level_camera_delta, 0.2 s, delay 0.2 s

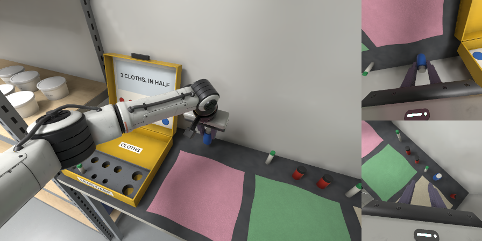R 538 395 163, -10 91 41, 97 0 23, 44. L 103 470 461, 18 91 38, -90 0 43, 32. Base. Head 3 41. Camera 551, 0 66 75, 100 0 0

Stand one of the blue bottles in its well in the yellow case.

R500500500 L447461469500499500496 E500500
